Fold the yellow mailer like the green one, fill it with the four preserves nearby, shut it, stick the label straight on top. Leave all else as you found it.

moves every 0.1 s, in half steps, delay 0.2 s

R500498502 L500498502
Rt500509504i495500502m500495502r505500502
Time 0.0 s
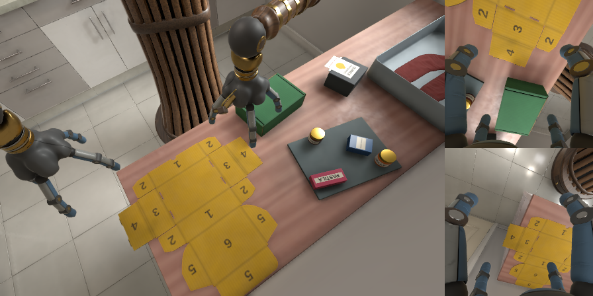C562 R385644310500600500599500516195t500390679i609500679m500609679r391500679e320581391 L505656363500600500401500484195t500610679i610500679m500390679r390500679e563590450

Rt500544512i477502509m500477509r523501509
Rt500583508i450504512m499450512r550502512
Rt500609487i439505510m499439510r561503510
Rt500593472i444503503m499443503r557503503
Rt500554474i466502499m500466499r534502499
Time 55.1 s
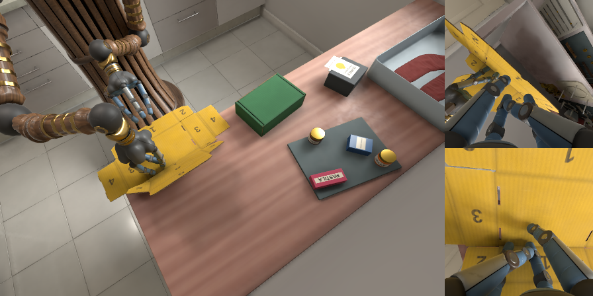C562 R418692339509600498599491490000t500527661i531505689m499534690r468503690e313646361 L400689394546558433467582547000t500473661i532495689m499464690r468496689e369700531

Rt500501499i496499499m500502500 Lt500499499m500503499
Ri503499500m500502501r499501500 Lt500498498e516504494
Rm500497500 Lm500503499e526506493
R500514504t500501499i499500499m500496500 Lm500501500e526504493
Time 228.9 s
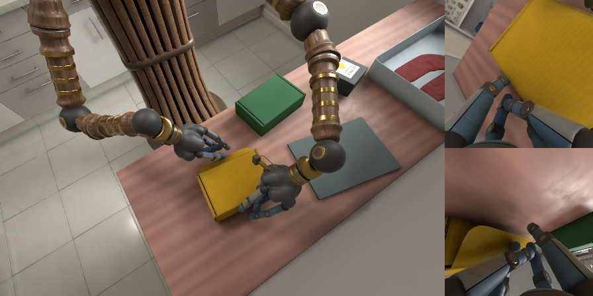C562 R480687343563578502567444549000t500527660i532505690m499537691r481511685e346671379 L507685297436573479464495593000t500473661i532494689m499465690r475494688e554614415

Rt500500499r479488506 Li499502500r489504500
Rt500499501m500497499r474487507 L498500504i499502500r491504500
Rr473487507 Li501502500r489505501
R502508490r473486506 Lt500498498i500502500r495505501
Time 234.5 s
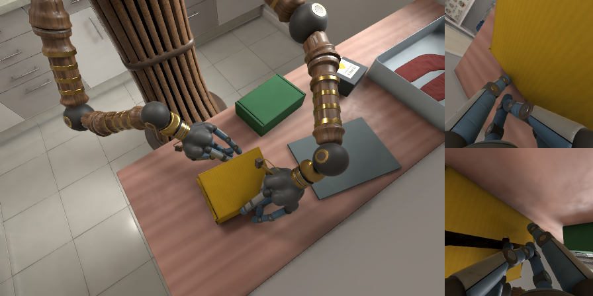C562 R490682337572566480560454565000t500526661i532505690m499535690r464503691e347674383 L510685294436573477462495592000t500472660i530498689m499464690r466500690e552614413

Rr501500500 L486432490500500488500r496497500e510448484
Rr500499500 L478416501498502484500r497498500
L472414513498504482500
L465422527496506482500r496500501
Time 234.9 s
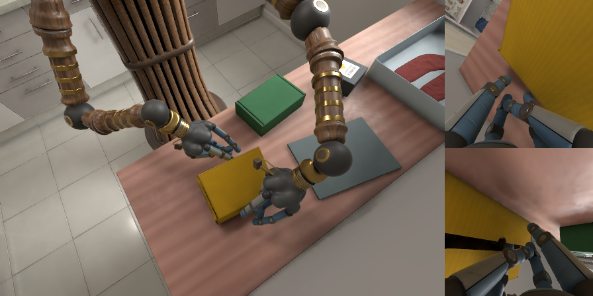C562 R490682338572566480560454565000t500526661i532505690m499535690r466504690e347674383 L508675292441577478462498593000t500472660i531495689m499464690r470497690e555604412

Rr501499499 L461434541494506484500r495500501e533446521
Rr499499499 L455448557494504486500r494500501
Rr501499499 L454460569496504488500r494500501
Rr498499499 L454476575r499500500
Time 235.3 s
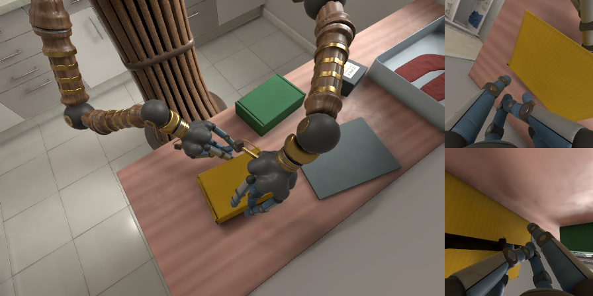C562 R490682338572566480560454565000t500526661i532505690m499535690r468504690e347674383 L501659299451584476465506594000t500472660i531495689m499464690r470496690e563592417

Rr497499499 L462488565e521492528
L479496537
Rr495499499
Rr496499498
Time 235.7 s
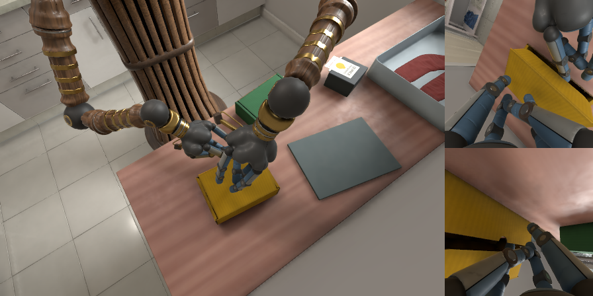C562 R490682338572566480560454565000t500526661i532505690m499535690r469504690e347674383 L492655312454586476467509594000t500472660i531495689m499464690r468496690e568589424

Rr497499498 Lr499501500
Rr498499499
hold
Rr498499501
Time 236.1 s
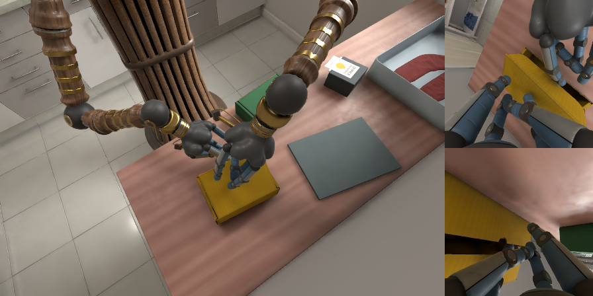C562 R490682339572566480560454565000t500526661i532505690m499535690r467503687e347674383 L491655313454585476467508594000t500472660i531495689m499464690r468496690e569589424

L496504506
Rr499499502 L494512510
Rr499499502 L492518514
Rr499499502 L492518514r499502500
Rr500499501 L492518512r499503500
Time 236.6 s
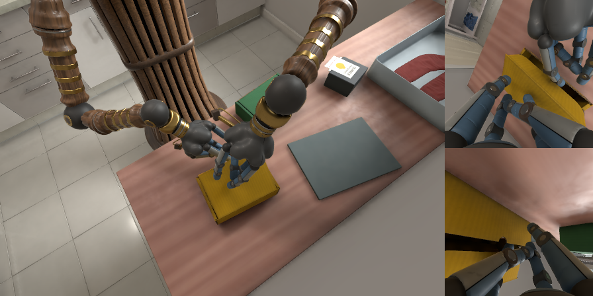C562 R490682339572566480560454565000t500526661i532505690m499535690r468503688e347674383 L491657314454585476467509594000t500472660i531495689m499464690r469495689e569590425

Rr501500501 L492520512
Rr500500501 L492518508r496506501
Rr501500500 L496506504r497506501
Rr498500501 Lr497506501
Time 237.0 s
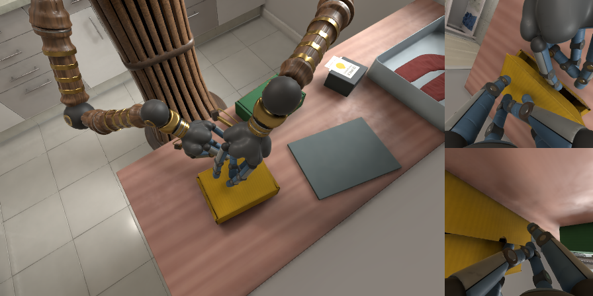C562 R490682338572566480560454565000t500526661i532505690m499535690r469503689e347674383 L490661317454585476467509594000t500472660i531495689m499464690r470494689e569593426

Rr497500501
Lr497506501
R498494506 Lr496506501
R496486510 L496502504r496507501
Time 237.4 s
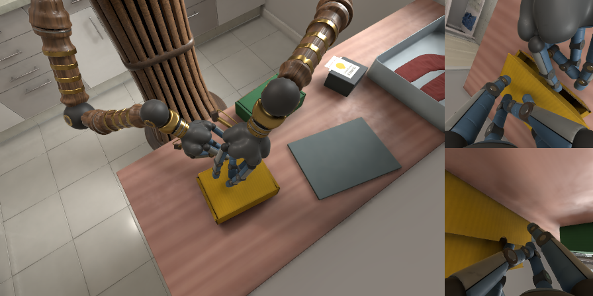C562 R489682338572566480560454565000t500526661i532505690m499535690r468503690e347674384 L490661317454585476467509594000t500472660i531495689m499464690r470495689e569593426

R492484516 Lr495506501
R489486522 L496504504
R487488528 L498506504
R485490532 L498506506
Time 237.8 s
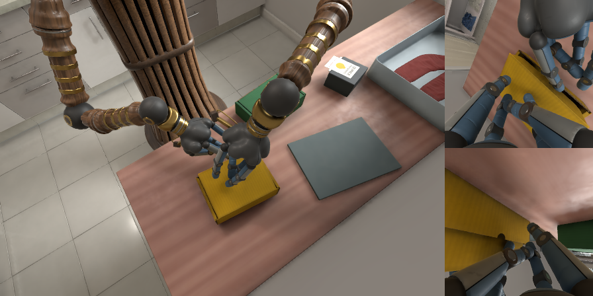C562 R488680341572566480560454565000t500526661i532505690m499535690r469504689e346674385 L490661317454585476467509594000t500472660i531495689m499464690r469498689e569593426

R481492538r501500500 L496510506r497502501
R481490544 L496514506r498501501e498504498
R487492532 L496518506r498501501
L496518506r497500501
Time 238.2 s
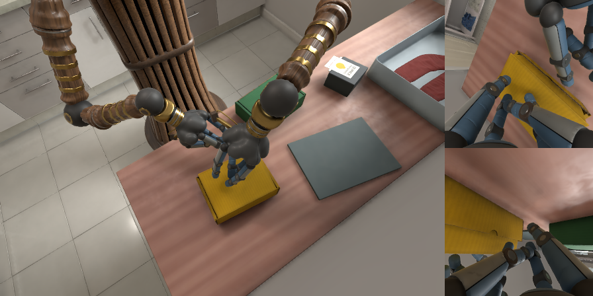C562 R485678349572566480560454565000t500526661i532505690m499535690r467503690e343676390 L489664318454585476467508594000t500472660i531495689m499464690r468499690e569594427

L498520506r497500501
L498518504r497500501
L498516504
L498514504r494499501
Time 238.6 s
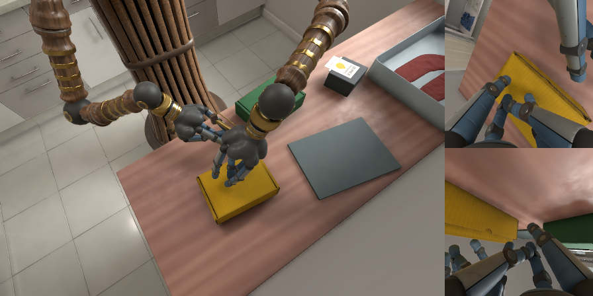C562 R484677351572566480560454565000t500526661i532505690m499535690r468503690e343676390 L489668319454585476467508594000t500472660i531495689m499464690r469498690e569596427

L498514504
L498514502r495499501
hold
hold
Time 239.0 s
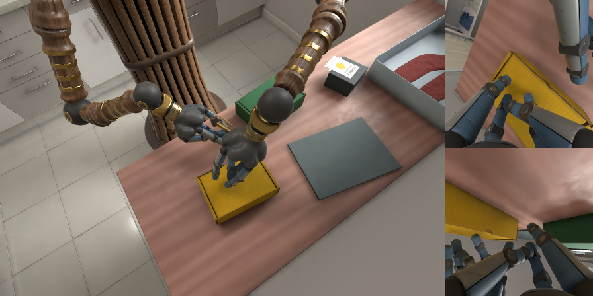C562 R484677351572566480560454565000t500526661i532505690m499535690r468503690e343676390 L489671319454585476467508594000t500472660i531495689m499464690r470497690e569598428

L496506500
hold
Lr491499501
Lr490499501
Lr489499501
